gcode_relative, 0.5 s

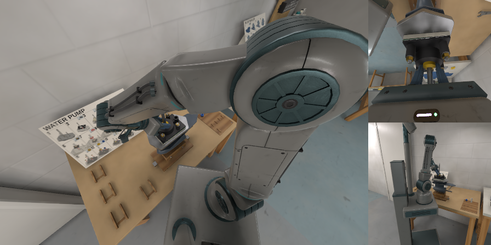R 277 289 311, 51 -40 -76, 63 78 1, 31. Base. Head 9 55. Camera -5 161 739, 57 9 -82, 15 -99 0

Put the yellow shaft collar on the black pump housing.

G91 G1 X-1.1 Y0.9 Z1.7 A0.5 B0.1 C0.0 S37.8
